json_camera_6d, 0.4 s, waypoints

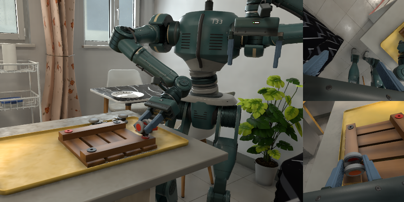R -27 82 819, -64 63 -44, -66 -16 73, 41. L 286 -110 743, -3 97 22, -91 -12 40, 110. Base. Camera 332, 3 -97 -22
{"right": {"position": [-0.027, 0.082, 0.819], "rotation": [-0.389, -0.761, -0.519, -0.662, -0.162, 0.732], "gripper": 0.041}, "left": {"position": [0.286, -0.110, 0.743], "rotation": [-0.413, 0.187, -0.891, -0.910, -0.121, 0.397], "gripper": 0.110}, "base": [0.000, 0.000, 0.000]}

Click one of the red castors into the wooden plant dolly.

{"right": {"position": [-0.028, 0.084, 0.819], "rotation": [-0.390, -0.760, -0.520, -0.661, -0.162, 0.732], "gripper": 0.052}, "left": {"position": [0.286, -0.110, 0.743], "rotation": [-0.413, 0.187, -0.891, -0.910, -0.121, 0.396], "gripper": 0.110}, "base": [0.000, 0.000, 0.000]}
